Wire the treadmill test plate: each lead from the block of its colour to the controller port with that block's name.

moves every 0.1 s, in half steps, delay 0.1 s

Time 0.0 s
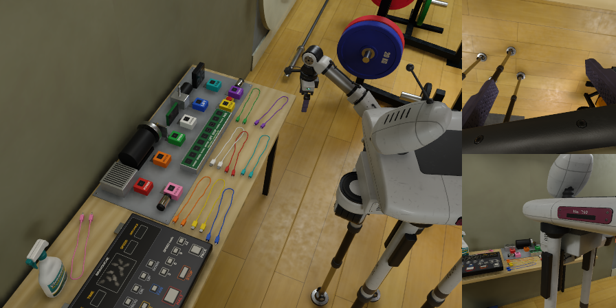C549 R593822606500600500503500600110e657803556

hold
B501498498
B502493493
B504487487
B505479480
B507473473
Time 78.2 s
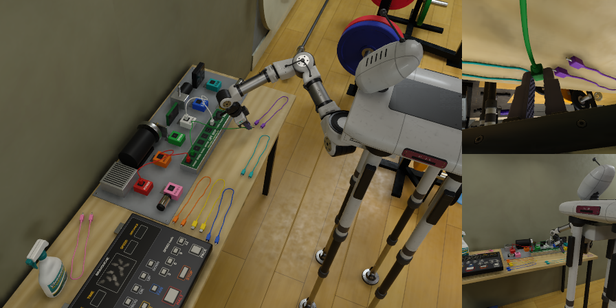C549 R540877623550585514475499597013e592793630

R425414465491516532500e513492502
R419418463492520538500e514502506
R413422465494522543500e510506507
R409432468493522548500e510520512
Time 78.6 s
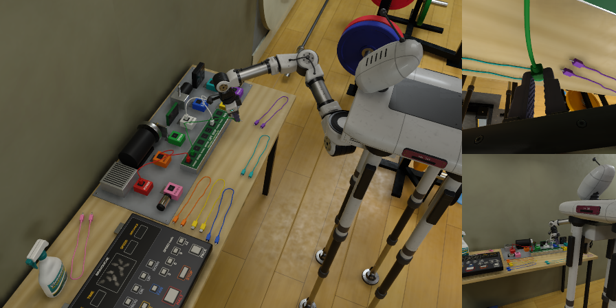C549 R524860616531595505486499599013e594790629

R404440472496524549500e505522511
R401452475496524551500
R398460478499526552500
R397470484503526553500
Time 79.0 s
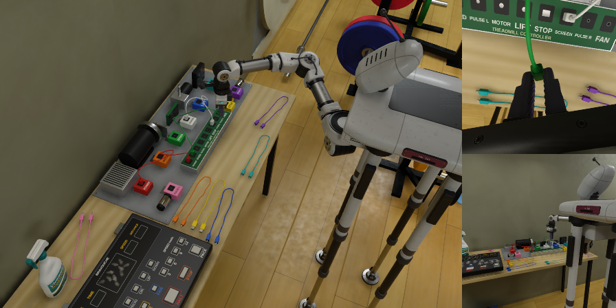C549 R505848611497600500503500600013e595794631

R394480487505526553500e493498496
R391490490507524552500e483500492
R389498491509522552500e472504489
R389512491511522547500e463510486
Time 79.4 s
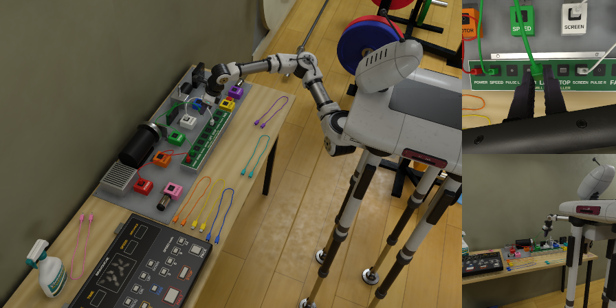C549 R484844609463593508521500598013e592794630

R391526492513520544500e451516483
R402550493513518538500e447528482
R417572495511514532500e447540484
R443590498509510522500
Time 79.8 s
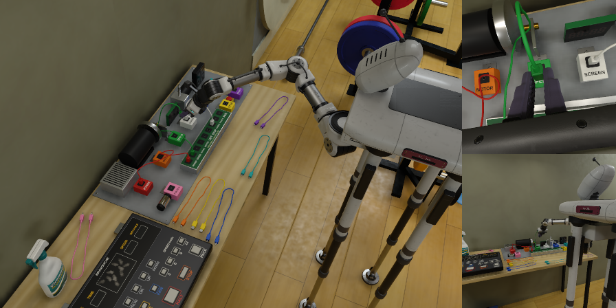C549 R463850608441578522534500594013e583797627

R466596499506508515500
R486588502e484548501
R494572502501502504500e490536501
R499542502e496520501
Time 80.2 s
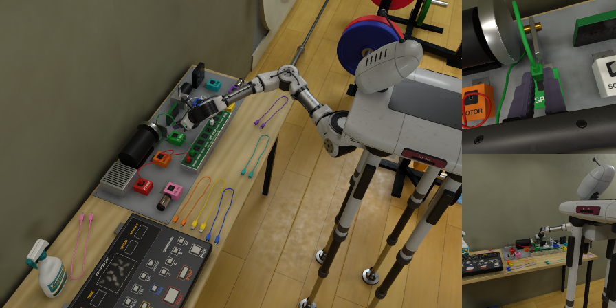C549 R456868608435571527539500592013e576808626

Re498510501
hold
hold
hold
R500510500
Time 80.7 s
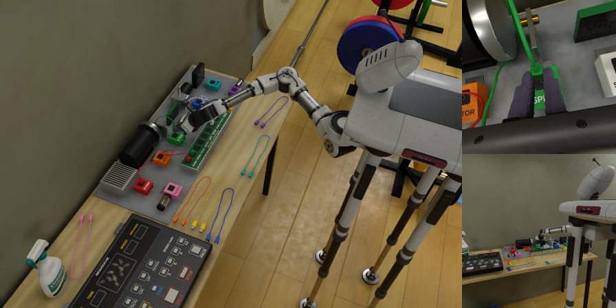C549 R456871608435571527539500592013e576811626

R499518498
R499522498
R500520500
R500518500
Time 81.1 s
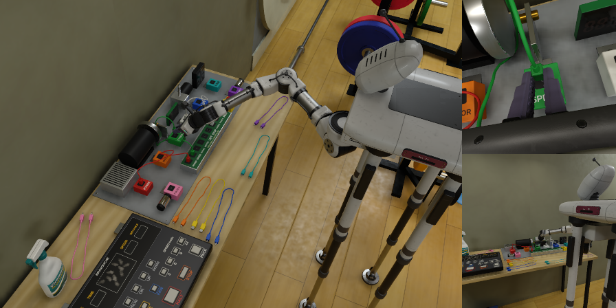C549 R456874608435571527539500592013e575812626

R500514500
R500508500
hold
hold
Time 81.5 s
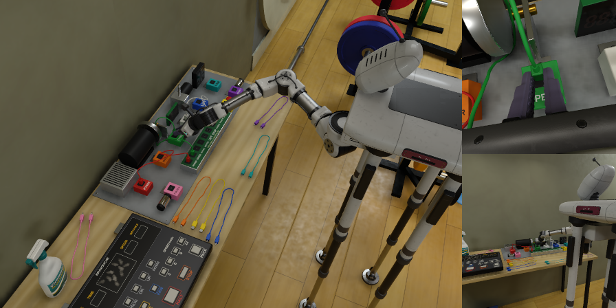C549 R456877608435570527539500592013e575814626

R500514500499498496500
R500524500
R500528500498500494500
R500528500
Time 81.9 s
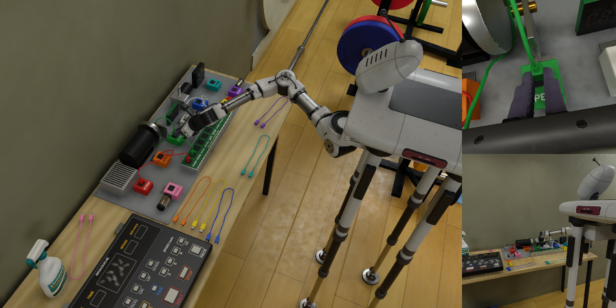C549 R456878608435571527538500593013e575815626

R500526500
hold
R500512500
R500504500499500498500e499490498
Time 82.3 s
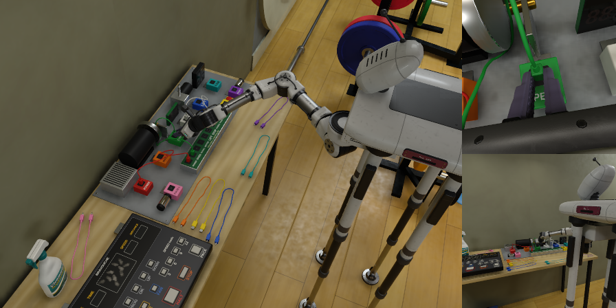C549 R456879608435571527538499592013e575816626

R500500500
R500496500500500500500
hold
hold
R500496500501500502510
